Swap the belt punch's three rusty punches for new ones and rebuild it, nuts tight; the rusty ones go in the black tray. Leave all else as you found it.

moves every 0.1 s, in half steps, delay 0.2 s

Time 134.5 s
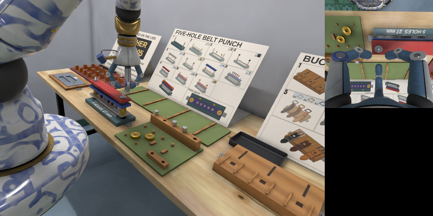C526 R473566412500600501476500597032t500473634i520511632m481511632e481470339

R497518497
hold
R500502500
Rt500503500i497498500m503499500
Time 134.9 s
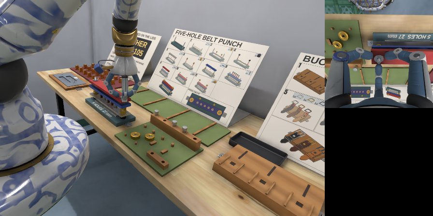C526 R472573411500600500476500597030t500477632i520512632m480511632e482471341

Rt500504500m504498500
Ri496498501m504498501
Rt500503501i496498501m504498501
Rt500503501i496498501m504498501
Rt500503500i496498500m504498500
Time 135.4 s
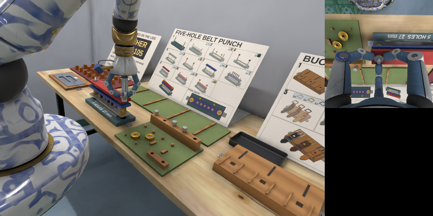C526 R471573411500600500476500597023t500480632i517510632m483509632e482471341

Rt500504500i496497500m504498500
Rt500504500i498499500m500501500
Rt500499500m501500500
Rt500501498i496497497m504498497
Rt500502498i495496497m505496497
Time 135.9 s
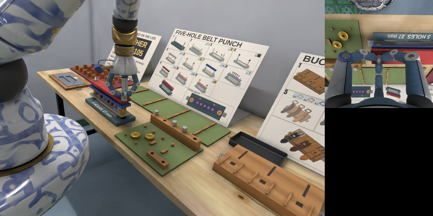C526 R472573411500600501476500597016t500484633i513508633m486508633e481471341

Ri496497497m505497497
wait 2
R501490498m504497498
R501478498
R500474500e497498490
R504472501
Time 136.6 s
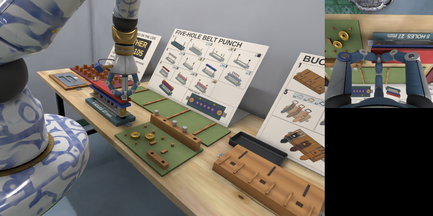C526 R472571411500600501476500597016t500484632i513508632m486508632e481470340

R518466515
R537464534
R565478562
R590496581e542550562
